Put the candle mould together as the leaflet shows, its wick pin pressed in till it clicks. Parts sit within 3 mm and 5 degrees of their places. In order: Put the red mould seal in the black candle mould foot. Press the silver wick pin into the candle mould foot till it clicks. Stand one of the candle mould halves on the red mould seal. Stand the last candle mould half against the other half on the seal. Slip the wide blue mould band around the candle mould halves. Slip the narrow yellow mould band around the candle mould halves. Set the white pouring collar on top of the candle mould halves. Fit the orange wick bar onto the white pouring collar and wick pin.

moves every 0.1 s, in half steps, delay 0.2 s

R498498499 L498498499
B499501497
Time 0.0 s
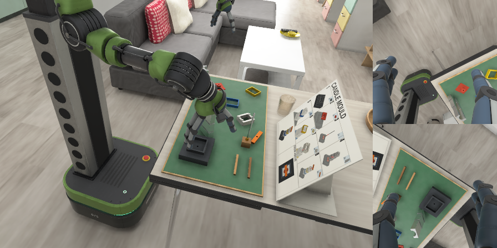C540 R527636394512599495408509461126t500425646i512574647m488574647e431578437 L555636616510599500568493427126t500575645i512426647m488426647e469576576

B498503489
B496506477
B494509466
B492512456
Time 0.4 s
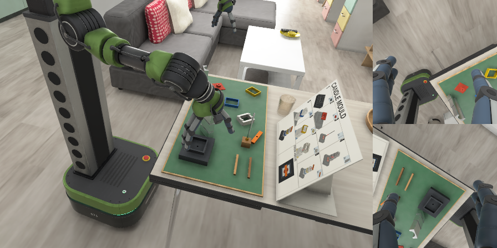C540 R522636391512599495407509464126t500425646i512574647m488574647e428578437 L559636612510599499565493425126t500575645i512426647m488426647e471576575

R497498503 B491515447
B490517438
B489519432
B488520427
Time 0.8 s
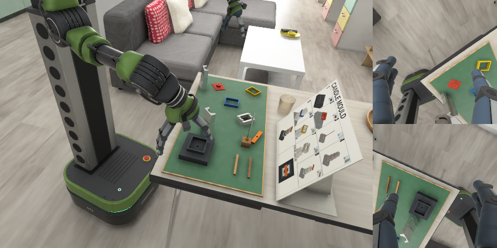C540 R497636381511599492402509482126t500425646i512574647m488574647e415578442 L573636591510599497550493414126t500575645i512426647m488426647e479576572

B487521424
B487522423
B487522423
B488521424
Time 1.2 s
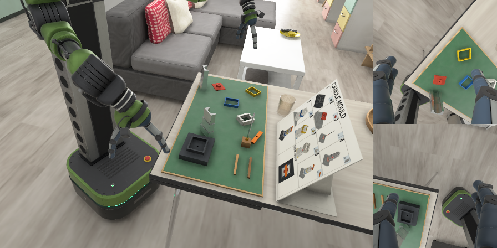C540 R467636375509599491400509502126t500425646i512574647m488574647e397578453 L584636565509599496532493406126t500575645i512426647m488426647e490576564

B488520428
B489518434
B490516441
B491514449
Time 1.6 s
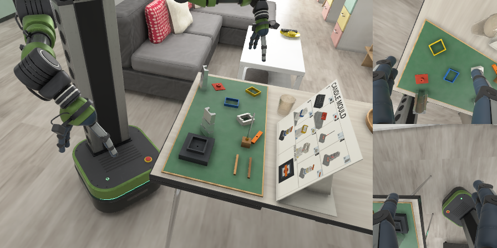C540 R435636375507599489403509523126t500425646i512574647m488574647e383578466 L591636535508599494511493401126t500575645i512426647m488426647e498576555

B493511459
B495508469
B496505480
B498503491
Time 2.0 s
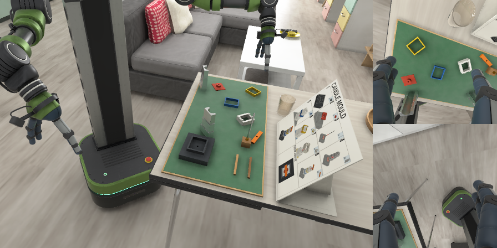C540 R416635378505599488407509536126t500425646i512574647m488574647e377578475 L591636517507599493498493400126t500575645i512426647m488426647e502576548

hold
hold
hold
hold
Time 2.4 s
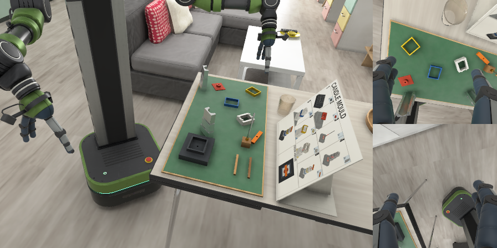C540 R413636379505599488408509537126t500425646i512574647m488574647e376578477 L591636515507599493496493400126t500575645i512426647m488426647e502576548

hold
L481502513500502500500t500495500i500505500m500505500
L461510527502504501500t500491500i500509500m500509500
L435518546503508503500t500488500i500512500m500512500
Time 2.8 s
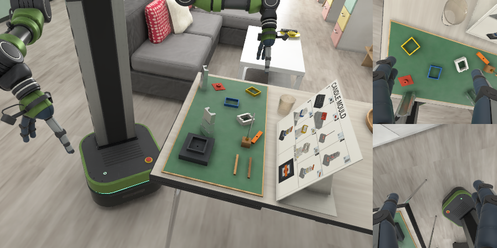C540 R413636379505599488408509537126t500425646i512574647m488574647e376578477 L590636515507599492496493400126t500574646i512427647m488427647e502576548

L419524561505512503500t500489500i500511500m500511500
L403528571505512505500t500489500i500511500m500511500
L396530575505514505500t500489500i500511500m500511500
L392530576505514505500t500489500i500511500m500511500
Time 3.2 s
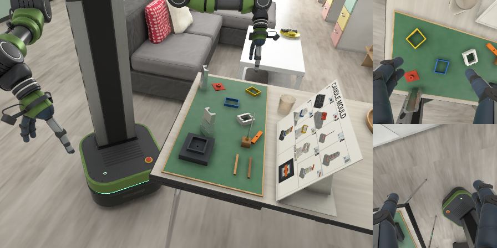C540 R414636379505599488408509537126t500425646i512574647m488574647e376578477 L579640524505600494491495401103t500560646i512441647m488441647e492579550

L394530575507514504500t500489500i500511500m500511500
L397530574507514504500t500489500i500511500m500511500
L402528569508514506500t500489500i500511500m500511500
L418524559t500489500i500512500m500512500
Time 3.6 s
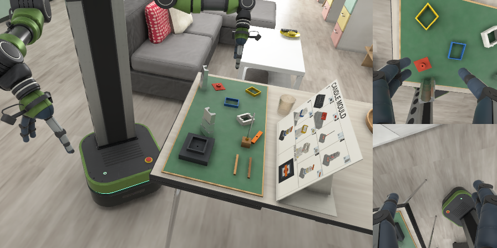C540 R413636379505599488408509537126t500425646i512574647m488574647e376578477 L562645536503600497483498401077t500547646i512454647m488454647e478581552

L437518545503508505500t500488500i500512500m500512500
L462512529t500499500i500501500m500501500
Lt500492498i500506499m500506499
Lt500496500i500504500m500504500
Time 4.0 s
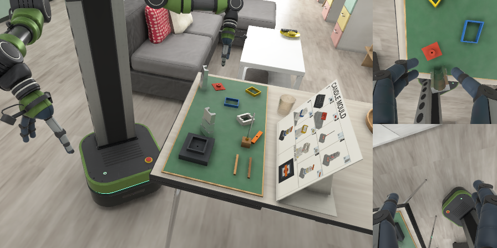C540 R413636379505599488408509537126t500425646i512574647m488574647e376578477 L550648544500600499478499402054t500536646i512465647m488465647e470582552

Lt500493499i500506499m500506499
L498498501t500486497i500512498m500512498
L498498501t500497500i500503500m500503500
R499502502 L498502501t500501501i500499501m500499501
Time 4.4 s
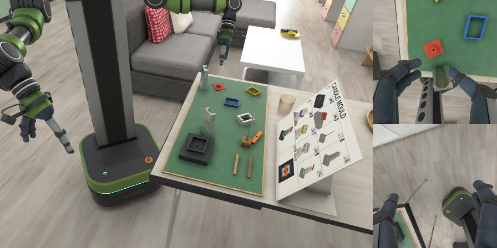C540 R413636379505599488408509537126t500425646i512574647m488574647e376578477 L550649544500600499478499403041t500529645i512471646m488471646e469582552

R499512502e499514498 L498512501t500506502i500496501m500496501e500514500
R499528502e499530498 L499528502e500530500
R498546501e499546498 L499546502e500546500
R498560501e501552498 L501560502e500554500
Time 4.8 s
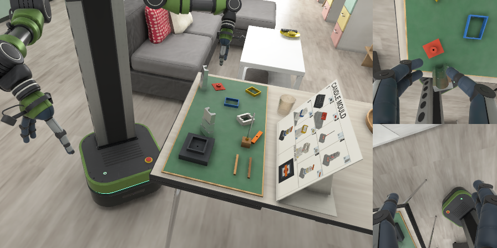C540 R413638379505599488408509537126t500425646i512574647m488574647e376580477 L550651544500600500478499403042t500530646i512471647m488471647e469583552

R498564501e501556498 L500564500e500556500
R498562501e499556498 L500562500e500556500
R499558502e500556500 L499558502e500556500
R499554502e500556500 L499554502e498556501
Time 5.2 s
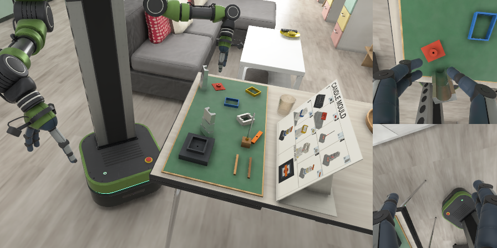C540 R413648379505599488408509537126t500425646i512574647m488574647e376588476 L550661544500600500478499403042t500530646i512471646m488471646e469592552

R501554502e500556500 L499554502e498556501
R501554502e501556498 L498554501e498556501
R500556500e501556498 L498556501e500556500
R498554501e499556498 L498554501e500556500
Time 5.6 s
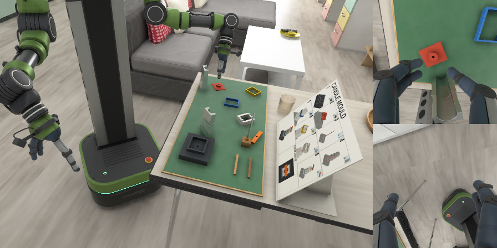C540 R413657379505599488408509537126t500425646i512574647m488574647e376597477 L550670544500600500478499403042t500530646i512471646m488471646e469601552

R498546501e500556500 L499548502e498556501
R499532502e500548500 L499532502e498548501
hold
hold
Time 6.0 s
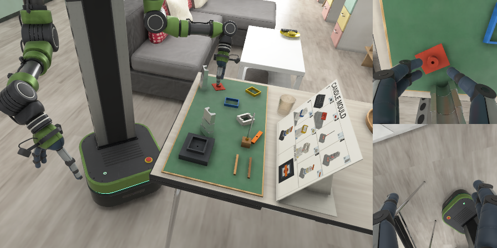C540 R413665379505599488408509537126t500425646i512574647m488574647e376606477 L550678544500600500478500403042t500530646i512471646m488471646e469610552

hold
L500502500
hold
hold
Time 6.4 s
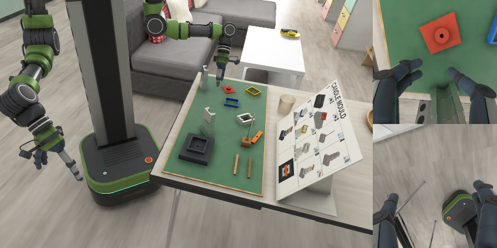C540 R413665379505599488408509537126t500425646i512574647m488574647e376608477 L550678544500600500478499403042t500530646i512471646m488471646e469612552

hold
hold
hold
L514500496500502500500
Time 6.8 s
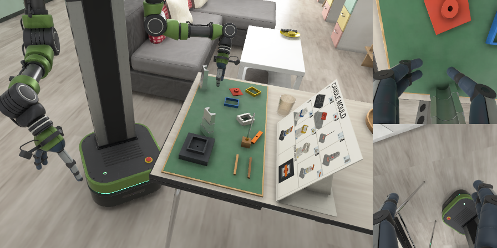C540 R413665379505599488408509537126t500425646i512574647m488574647e376608477 L550678544500600500478499403042t500530646i512471646m488471646e469612552

L532500488
L558500477500504500500
L576500468500506500500
L585500463499508498500
L586500465499508498500
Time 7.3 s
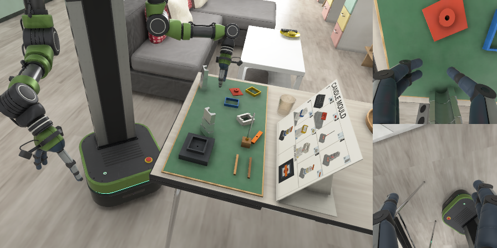C540 R413666379505599488408509537126t500425646i512574647m488574647e376608477 L556679542500600500476500403042t500530646i512471646m488471646e477612553

L571498471
L554498478500504500500
L531498486
L517498494
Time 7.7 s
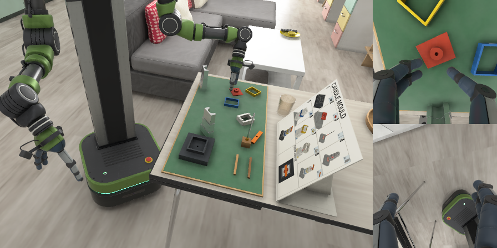C540 R414665379505599488408509537126t500425646i512574647m488574647e376608477 L569679536500600500472500404042t500530646i512471646m488471646e490610552

hold
hold
L498498501
hold
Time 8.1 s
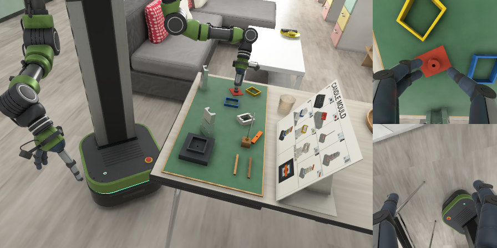C540 R413665379505599488408509537126t500425646i512574647m488574647e376608477 L572679535500600500472500404042t500530646i512471646m488471646e492609552

hold
hold
L496498501
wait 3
L499508502t500497500i500503500m500503500
L501518502499500498500t500496499
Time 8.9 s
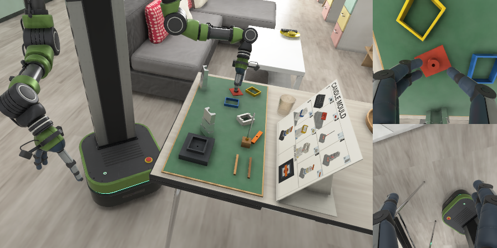C540 R414666379505599488408509537126t500425646i512574647m488574647e376608477 L572679535500600500472500404042t500530646i512471646m488471646e492609552

L501524502t500497500
L501524502t500496500i500505500m500505500
Lt500494499i500504499m500504499
Lt500498500i500503500m500503500
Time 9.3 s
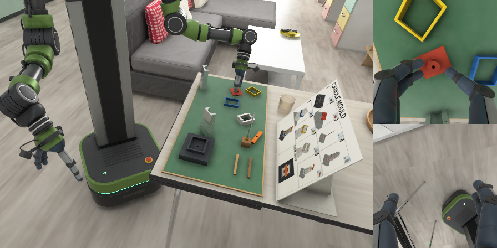C540 R414666379505599488408509537126t500425646i512574647m488574647e376608477 L572682535500600500472500404037t500527645i512473646m488473646e492609552

Lt500495499i500503499m500503499
L498500501t500492498i500507499m500507499
Lt500494501i500506501m500506501
Lt500492501i500510501m500510501
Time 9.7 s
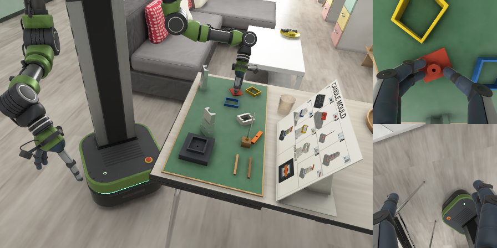C540 R414666379505599488408509537126t500425646i512574647m488574647e376608477 L572683535500600500472500404028t500522645i512477646m488477646e493609552

Lt500499500i500501500m500501500
Lt500491496i500506497m500507497
Lt500486493i500510495m500510495
L498496501t500486494m500511496
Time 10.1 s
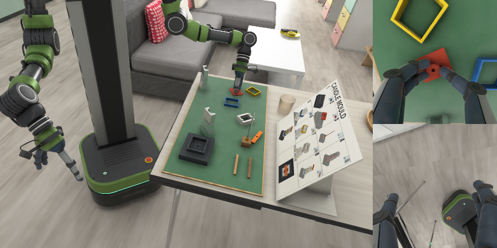C540 R413666379505599488408509537126t500425646i512574647m488574647e376608477 L572683535500600500472500404016t500516645i512483646m488483646e493609552

L498482501t500489496i500509497m500509497
L498468501t500493498i500507498m500507498
L498458501
L499458502
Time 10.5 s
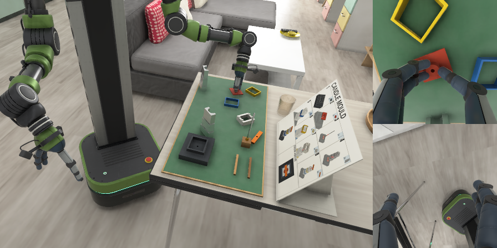C540 R414666379505599488408509537126t500425646i512574647m488574647e376608477 L572682535501600500472500404013t500514644i512484645m488484646e492609552

L499468502t500492497m500508498
hold
hold
hold
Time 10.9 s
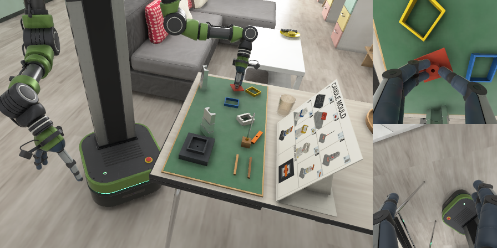C540 R413666379505599488408509537126t500425646i512574647m488574647e376608477 L572676535501600500472500404013t500514644i512484646m488484646e491609552

hold
L499484480502504499500
L499470455502506499500
L496450422502510499500
L492438399500514500500
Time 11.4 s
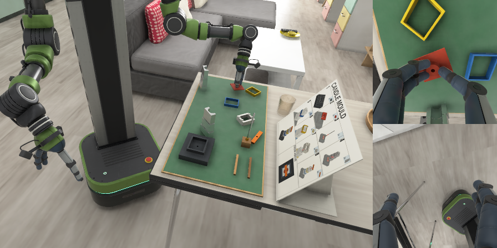C540 R414665379505599488408509537126t500425646i512574647m488574647e376608477 L572674532501600500470501405013t500514644i512484646m488484646e491609551

L488430383500516500500
L484430374501516502500
L476434370501516502500t500490497i500508498m500509497
L471438365501516502500t500489496i500509497m500510496
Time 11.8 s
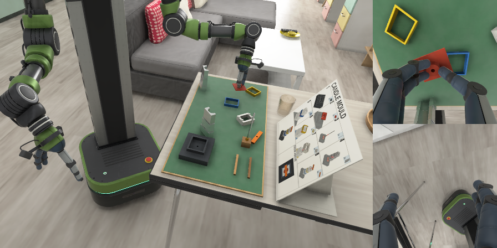C540 R414666379505599488408509537126t500425646i512574647m488574647e376608477 L571665517501600501464501407013t500514644i512484646m488484646e493609547

L465444365500516500500t500491497i500508498m500509497
L460448364500516500500t500489496i500509497m500510496
L454454363500516500500t500491496i500508497m500509496
L450462364500516500500m500509497
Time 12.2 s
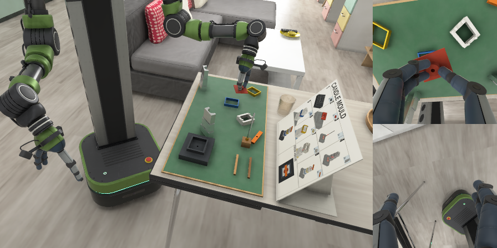C540 R414666379505599488408509537126t500425646i512574647m488574647e376608477 L567656496500600502456502410013t500514644i512484646m488484646e495608541

L444468364500514500500t500489496i500509497
L440474365500514500500t500491496i500508497m500508497
L436478366500514500500t500489496i500509497m500510497
L431484369501514502500t500488495i500511496m500511496
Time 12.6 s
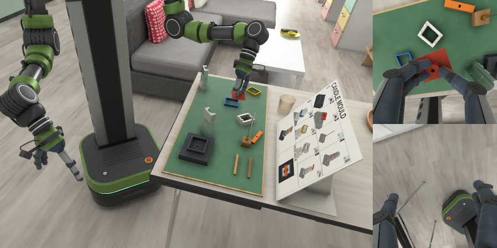C540 R413666379505599488408509537126t500425646i512574647m488574647e376608477 L559650473501600503448503415013t500514644i512484646m488484646e497606533

L427492370501514502500t500487495m500512496
L421500372498514501500
L416514377498512501500
L412526384500512500500
